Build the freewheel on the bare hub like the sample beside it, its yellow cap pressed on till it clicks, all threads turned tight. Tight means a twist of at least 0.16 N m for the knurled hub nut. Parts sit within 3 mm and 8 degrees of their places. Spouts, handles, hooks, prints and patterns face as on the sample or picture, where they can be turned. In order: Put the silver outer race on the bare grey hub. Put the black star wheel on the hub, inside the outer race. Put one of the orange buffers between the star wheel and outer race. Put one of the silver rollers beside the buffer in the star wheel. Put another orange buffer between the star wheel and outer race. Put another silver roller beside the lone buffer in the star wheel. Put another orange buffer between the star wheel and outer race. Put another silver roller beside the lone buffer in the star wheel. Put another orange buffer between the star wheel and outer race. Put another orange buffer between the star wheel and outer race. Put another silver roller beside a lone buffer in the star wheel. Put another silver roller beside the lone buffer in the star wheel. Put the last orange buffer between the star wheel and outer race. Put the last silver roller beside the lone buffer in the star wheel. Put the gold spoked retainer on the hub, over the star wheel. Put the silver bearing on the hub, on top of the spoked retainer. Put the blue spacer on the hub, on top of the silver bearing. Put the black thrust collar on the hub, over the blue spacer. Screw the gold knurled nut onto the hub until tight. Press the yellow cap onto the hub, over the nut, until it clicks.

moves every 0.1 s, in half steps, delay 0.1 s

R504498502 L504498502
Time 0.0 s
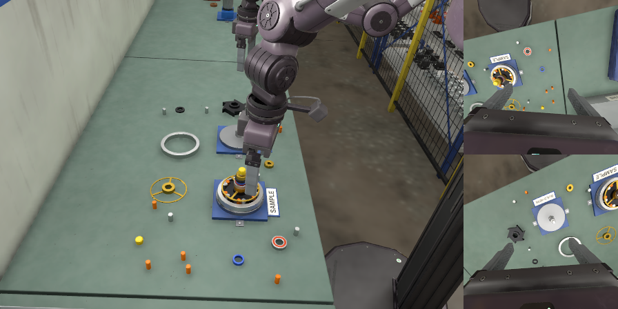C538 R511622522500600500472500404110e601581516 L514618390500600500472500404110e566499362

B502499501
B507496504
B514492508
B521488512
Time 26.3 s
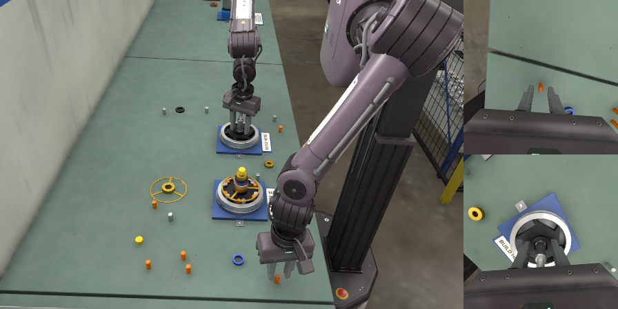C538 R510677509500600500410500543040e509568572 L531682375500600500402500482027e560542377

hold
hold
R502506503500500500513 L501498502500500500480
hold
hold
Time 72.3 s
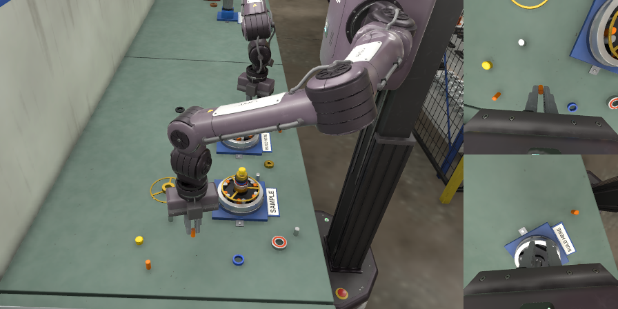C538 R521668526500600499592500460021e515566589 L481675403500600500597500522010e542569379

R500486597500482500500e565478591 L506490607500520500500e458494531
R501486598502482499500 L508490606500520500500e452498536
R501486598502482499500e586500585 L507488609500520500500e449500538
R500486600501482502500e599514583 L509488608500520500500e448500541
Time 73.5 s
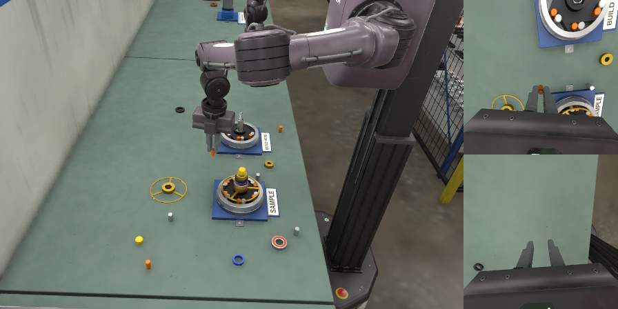C538 R520660588500600499600500499028e573568631 L491668476500600499597500475010e511567413

R502500506501498502500 L526492600502518499500
R503498498 L526490600500518500500
L528490603501520502500
L528494600501520502500
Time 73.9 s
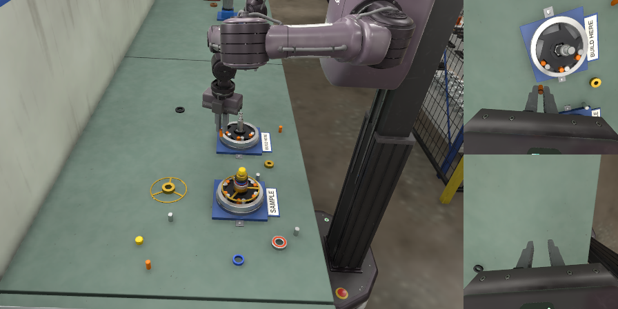C538 R520661588500600500600500500028e575569632 L496667499500600500592500462010e505568432

L526502594500518500500
L520514571500516500500
L511520543500512500500
L505514516
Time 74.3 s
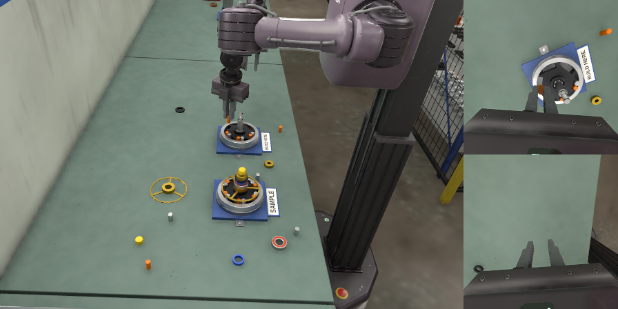C538 R520661589500600500600500500028e574569632 L500669515500600499587500451010e504570446

hold
L503500498
hold
hold
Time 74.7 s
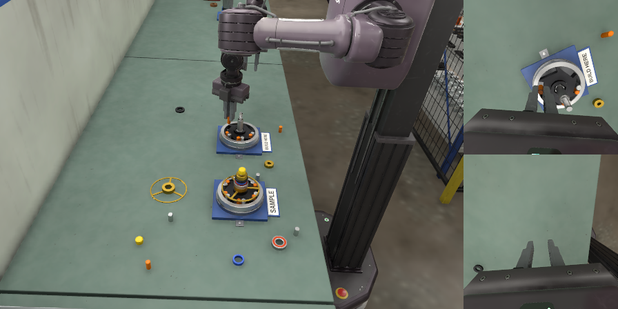C538 R520660588500600500600500500028e574569632 L501670516500600499587499451010e504571449

hold
R500498497 L500498497
L501498494
hold
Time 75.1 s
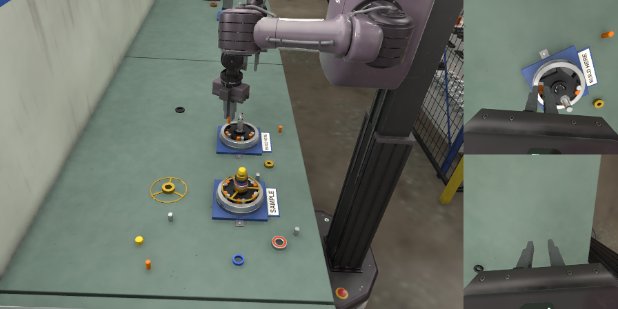C538 R519661588500600500600500500028e574568632 L501670516500600499587500451010e504571449

L502500496
hold
hold
L504500499
L504504499
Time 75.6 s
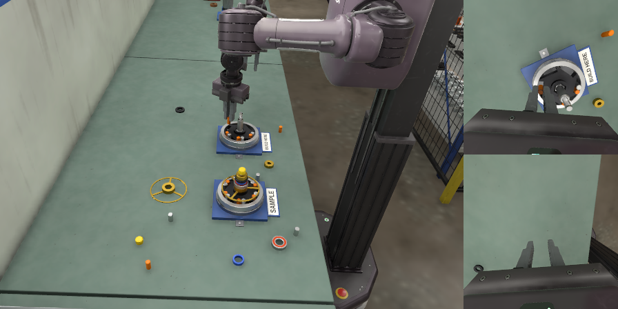C538 R519661588500600500600500500028e574568632 L501670516500600499587500451010e504571449

L503512498
L503518498
L502518499
L502518499
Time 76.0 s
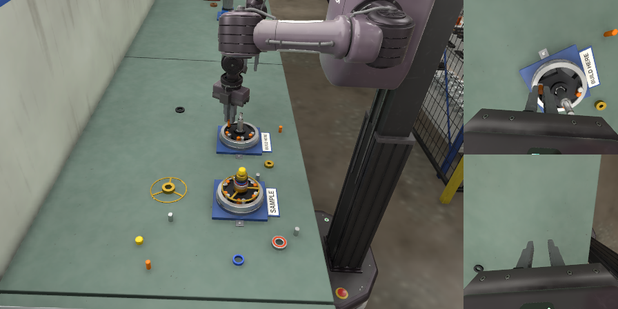C538 R519661588500600500600500500028e574568632 L501673516500600499587500450010e505573449

L503520498
L503518498
L500510497
hold
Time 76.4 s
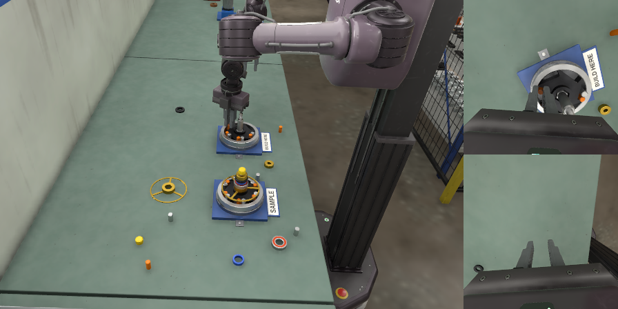C538 R519661588500600500600500500028e574568632 L501677516500600499587499450010e505575450

hold
L502498499
hold
hold
hold
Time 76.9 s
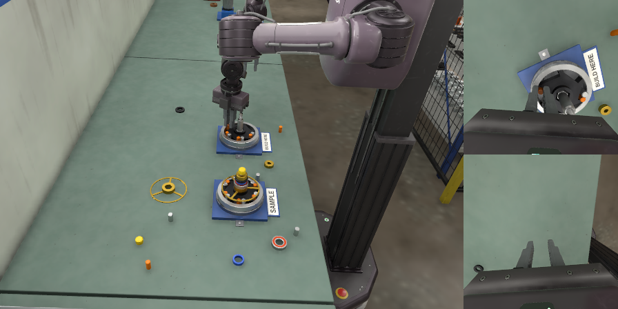C538 R519661588500600500600500500028e574568632 L501677516500600499587499451010e505575450

L503498498500500500509
hold
hold
hold
R503498498
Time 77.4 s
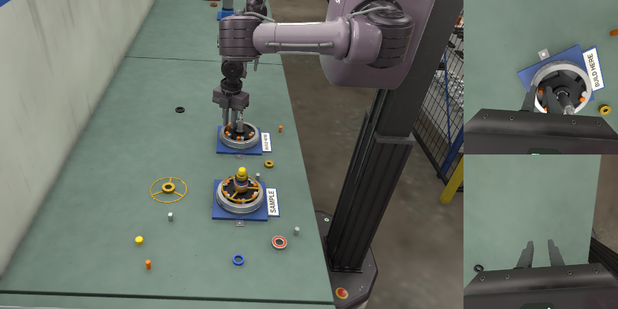C538 R519660588500600500600500500028e574568632 L501677516500600499587499451019e505575450

R509500480500494500500 L496482495
R518504458500488500500 L487460490501498502500
R529510434500482500500 L478452466501490502500
R538518413502480499500 L475460436500478500510
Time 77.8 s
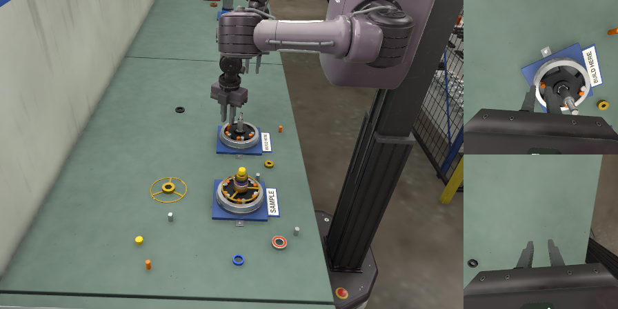C538 R522661583500600500600500506028e572568631 L499672514500600500588500452019e505573448

R543524402500478500500 L487468413500470500500
R543526400500478500500 L511472402502470499500
R544526401500478500500 L526472400500470500500
R545526403500478500500 L530472400500470500500e527470412
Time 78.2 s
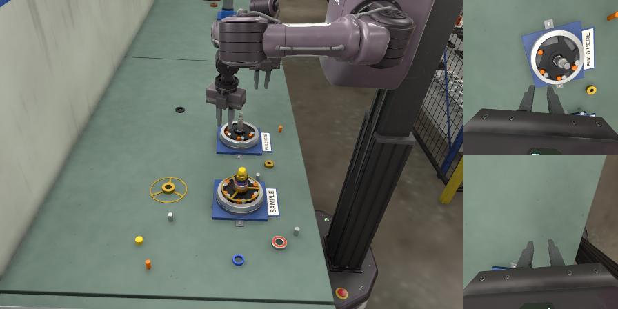C538 R530667562500600501597500523028e553566626 L498665495500600500596500472029e506569430

R544526404498478501500 L531474401500470500500e534460414
R544526404497478500500 L531474401500470500500
R542526405500478500500 L531474401499470498500
R541526404500478500500 L530474400499470498500
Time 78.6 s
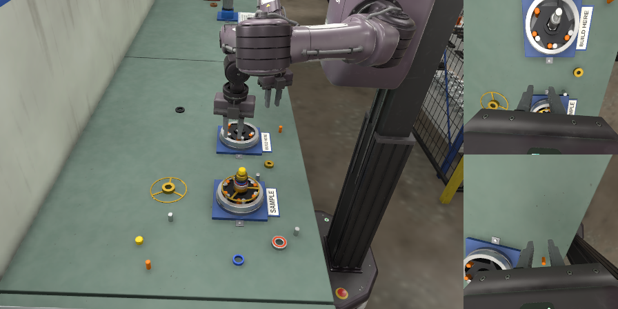C538 R540673541500600500592500538028e528571609 L504659474500600500600500494029e513562409

R535524421500482500500 L530474400500470500500
R526520443500486500500 L531474401500472500500
R516512469 L531474404499472498500
R507504489 L529476408499470498500
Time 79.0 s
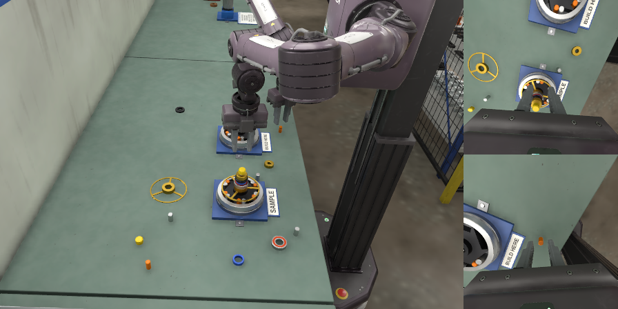C538 R546678525500600501587499550028e514580586 L510654452500600501599500517029e530561388

L524482425498474501500
L518490445498480501500
L511496468499488498500
L504498489
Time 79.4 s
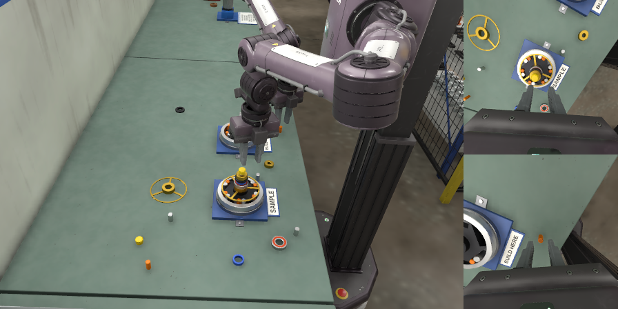C538 R546678524500600501587500550028e514581584 L515651436500600500594500534029e549564376

hold
hold
R502500503498498501500
hold
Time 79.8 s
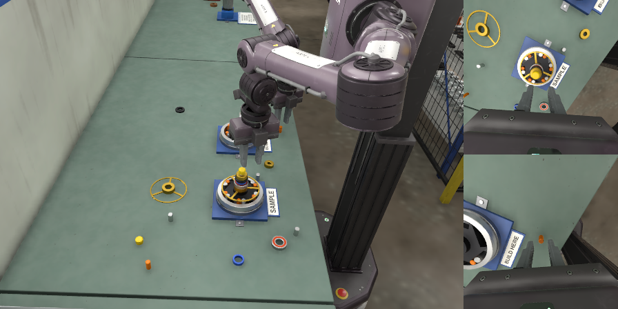C538 R546679525500600500587500550028e514581584 L515651436500600500594500535029e551564375

R503498500500500500500
L502498503
hold
R501500502 L502498503
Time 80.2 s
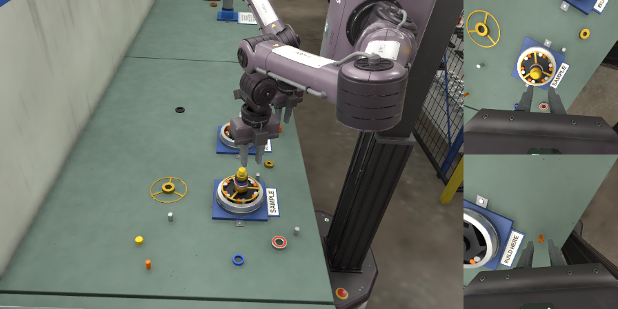C538 R546678525500600500587500550028e514581584 L515650436500600500594500535029e551564375

hold
hold
R502510503
R502520506
R502520506
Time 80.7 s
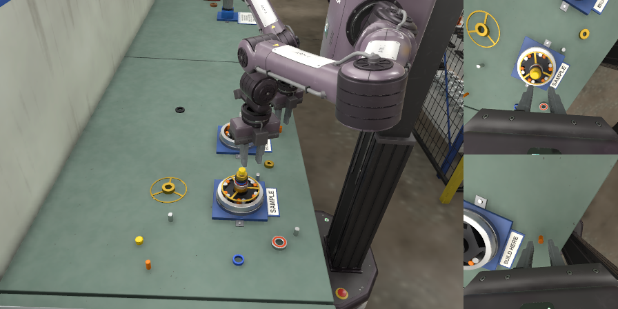C538 R546680525500600500587500550028e514581584 L515650436500600500594500535029e551564375

R502516506
R502510503
hold
hold
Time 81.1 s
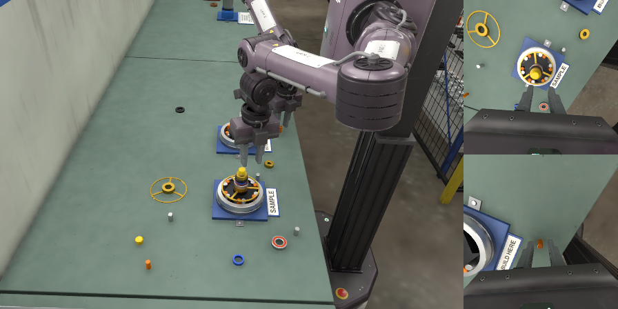C538 R546683525500600500587500550028e515584585 L515650436500600500594500535029e551564375

R501498502500500500480
hold
hold
hold
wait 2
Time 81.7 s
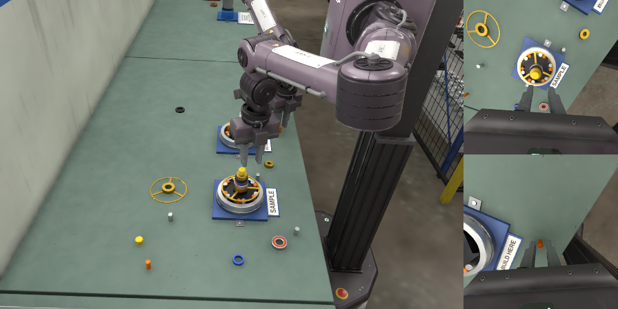C538 R546683525500600500587500550012e515584585 L515650436500600500594500535029e551564375

hold
hold
R500496500 L502500506
R491478495 L507504522500496500500e477490510
R476458489 L516510543500494500500
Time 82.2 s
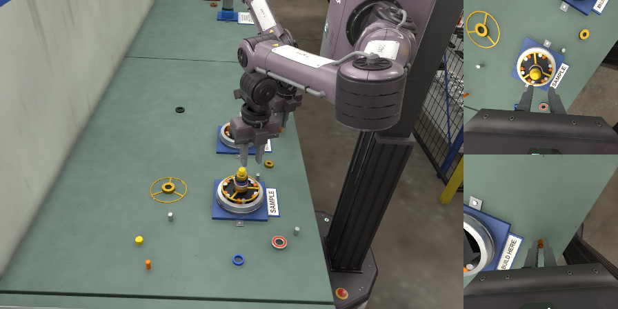C538 R545681525500600500587500550010e514582585 L515651438500600500593500536029e549563376

R451450480 L522522567498492501500
R428454470 L526536581498490501500
R417462463e490462485 L525550580500488500500
R419472462e489468483 L523562571502488499500
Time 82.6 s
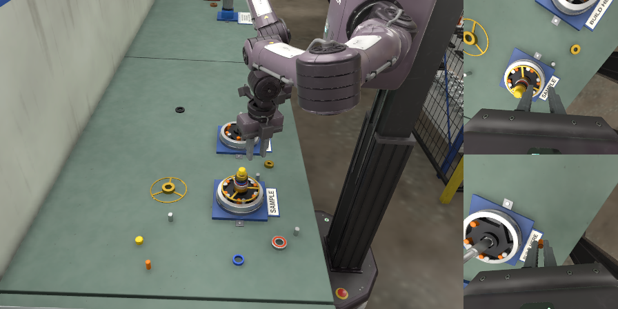C538 R533672520500600500587500550010e513576585 L520657451500600499591500541029e537563383

R435486470e494484482 L519574553501490502500
R458496480e496494488 L516580536501490502500e455540543
R480500491 L509568518500492500500e476538527
R496500498498500501500 L503550508500494500500e488528514
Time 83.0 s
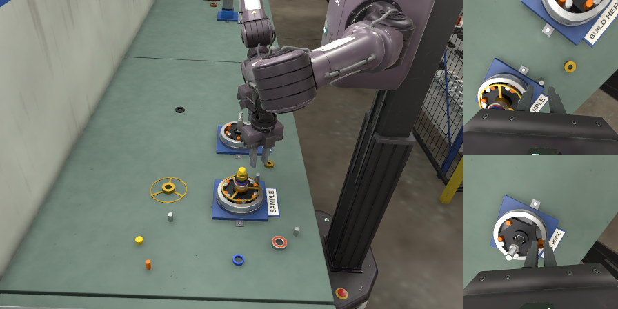C538 R520670514501600500587499550010e511572580 L523674461500600499587500549029e523571395

L502526503
hold
hold
hold
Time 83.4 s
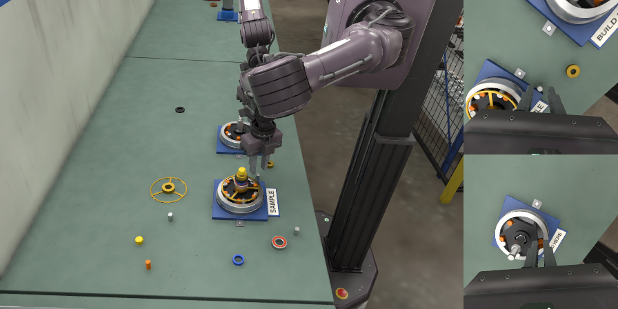C538 R520670514500600500586500550010e511571581 L523679462500600499586500550029e521574397

hold
R501500502
L503500500
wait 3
R501502502
R501504502500500497500
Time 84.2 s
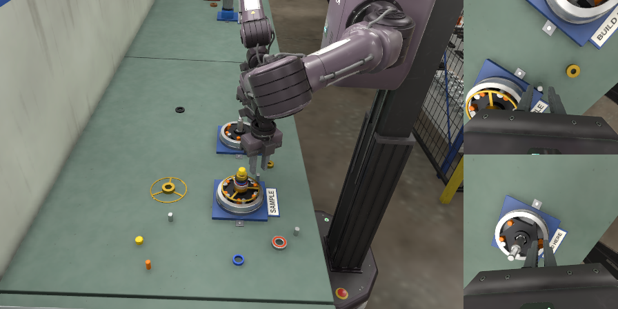C538 R520670514500600500587500550010e512572581 L523679462500600500586500550029e521575397

R501510502
R501516502
R501520502
R501520502
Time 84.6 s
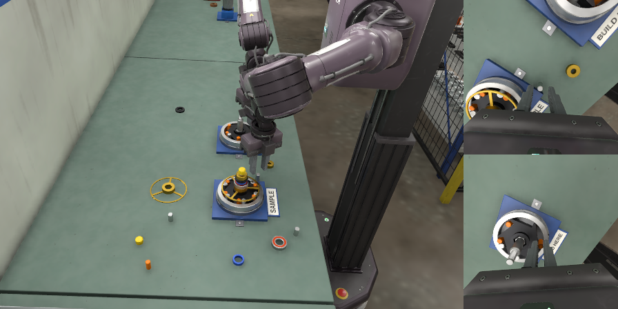C538 R520672514502600500587499550010e512573580 L523679462500600500586500550029e521575397

R503520500
R503518500
hold
R501502502
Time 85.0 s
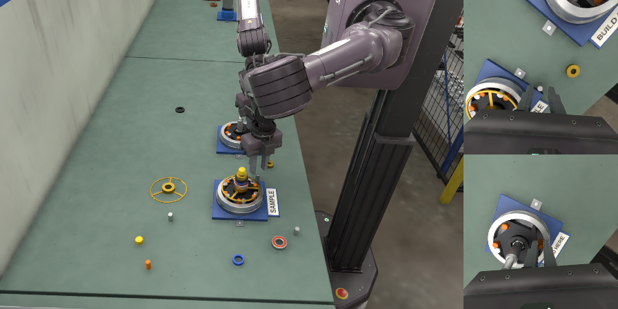C538 R520677514501600500587499550010e511576580 L523679462500600500586500550029e521574397

hold
hold
L501508502
L500518503
L500520503501500502500
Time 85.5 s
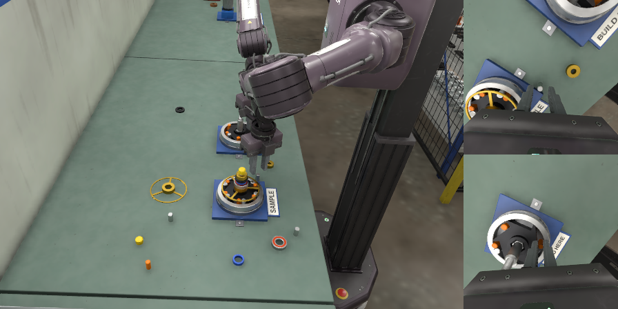C538 R520677514501600500586499550009e512576580 L523680462500600499586500550029e521576398

L501516502
hold
hold
hold
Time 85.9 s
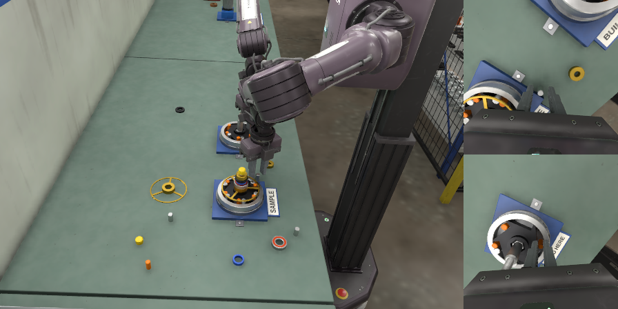C538 R520677514502600500586499550009e512576580 L523683462500600500586500550029e521577398

R501502502500500500509 L501500502500500500480
hold
hold
hold
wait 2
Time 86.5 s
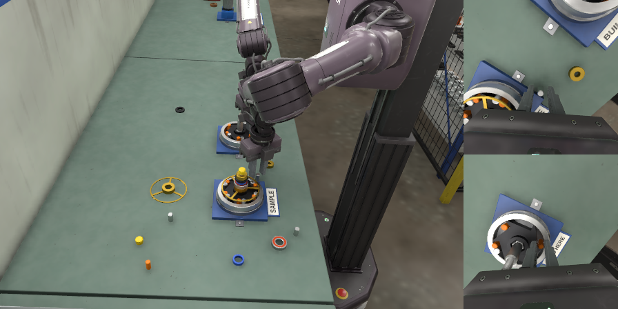C538 R520677514502600500586499550019e512576580 L523683462500600500586500550019e521577398

hold
hold
R504484505 L503498500500500500497
R507460512
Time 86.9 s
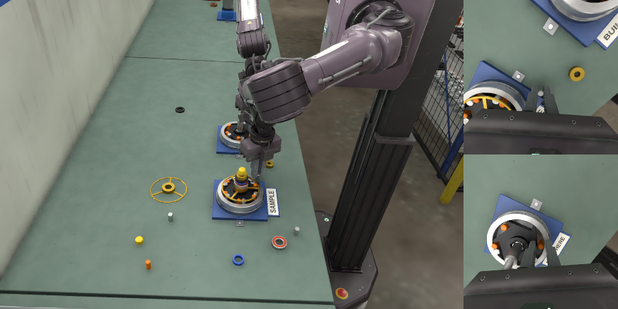C538 R520677514502600500586499550018e512576580 L523683462500600500586500550011e521577398

R496454531 L502486506
R472468558 L502462516
R449482574500500500533 L503448539
R433486573e532472559 L503448569
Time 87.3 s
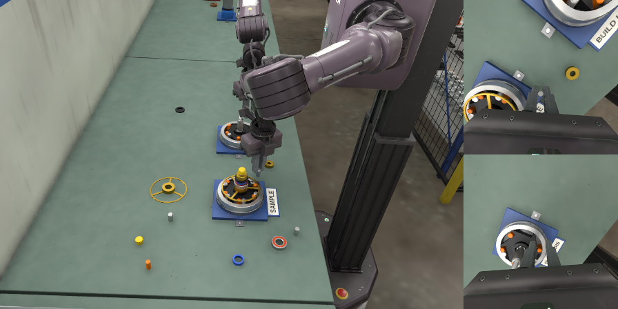C538 R514669525501600500586499550018e516570592 L523676466500600501586500550011e519574400

R424486568 L504458589
R420486566 L503472597
R421486565500500503500 L506482600e452488610
R423484564e519484523 L507482602e461474615
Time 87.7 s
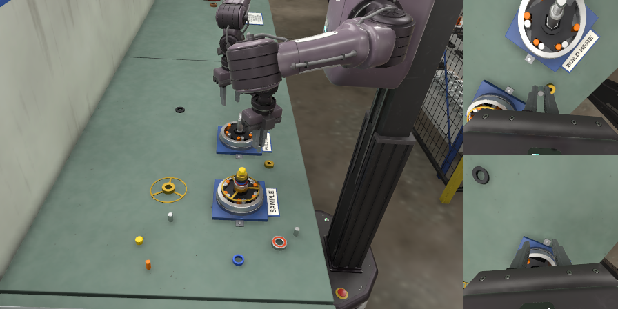C538 R497666540501600500586499550051e522565601 L524670486500600500586500550011e508572421

R424484565 L507482602e473486608
R421484565 L506484600e483492601
R423486564 L495486593e493474597
R422486562 L476486585e500474584
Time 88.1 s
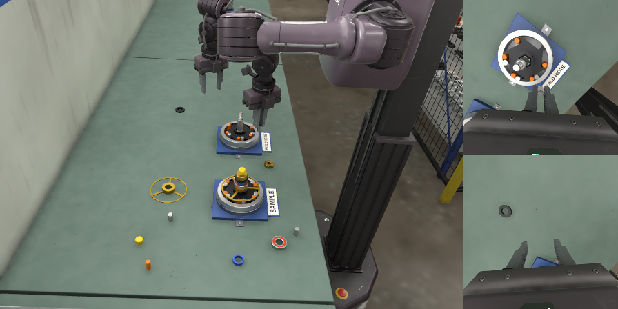C538 R481663552501600499586500550051e524563604 L524667506500600500586500550011e505570439

R423486561 L469498560
R425486560 L474518528
R435488549 L484526505
R453494537 L495514497
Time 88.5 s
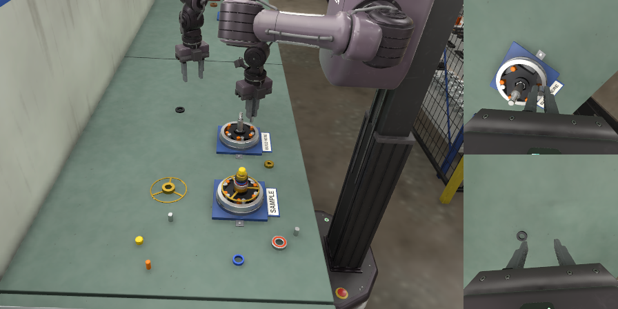C538 R464661567501600499586500550051e523562602 L518669517500600500586500550011e505568452

R473498521
R492498509
hold
hold
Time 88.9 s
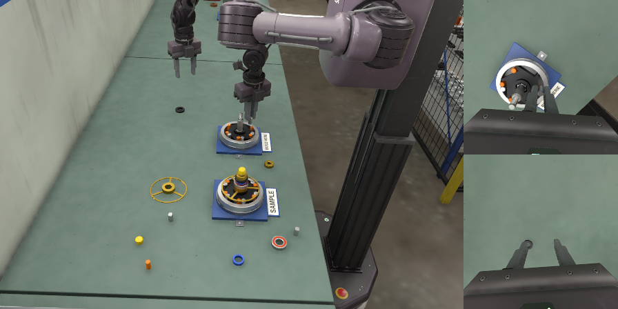C538 R459661571501600499586500550051e521562600 L518670517500600500586500550011e505569452

hold
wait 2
R503498495 L502500496
hold
R502498496
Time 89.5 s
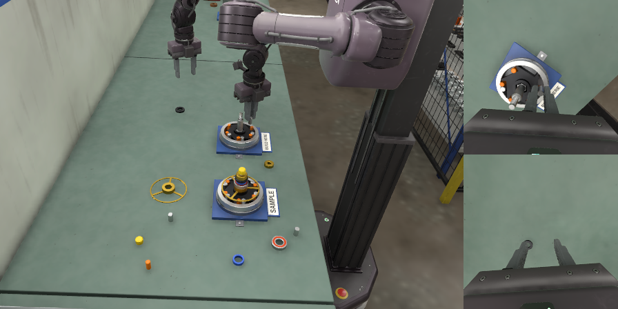C538 R459661571500600500586500550051e521562600 L518670517500600500586500550011e505569452

hold
hold
L502500499
L501504502497500500500
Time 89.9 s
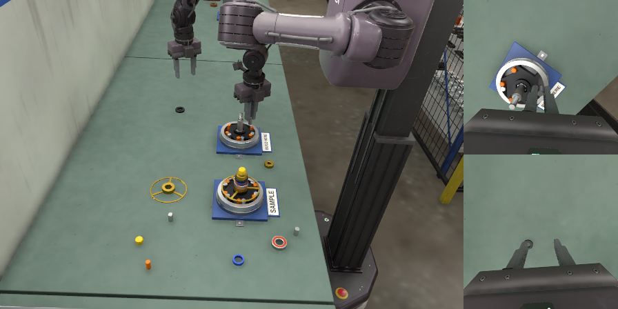C538 R459661570500600500586500550051e521562599 L518670517500600500586500550011e505569452

L501512502
L502518499
L500518497
L502518496
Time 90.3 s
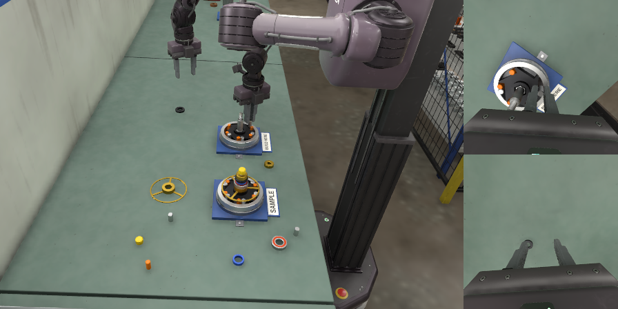C538 R459661570500600500586500550051e521562599 L518673517500600499586500550011e505570454

L503520498
L503520498
L502510499
L502502499
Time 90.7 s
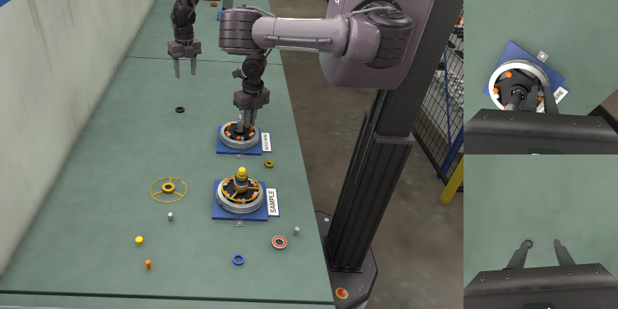C538 R459661570500600500586500550051e521562599 L518677517500600499586501550011e505573454

hold
hold
L503500498500500500509
hold
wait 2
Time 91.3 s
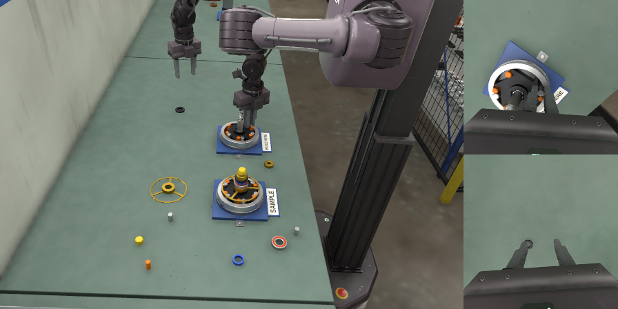C538 R459661570500600500586500550051e521562599 L518677517500600499586500550018e505573454

hold
hold
L506486498
L515464496
L524460476500500500509
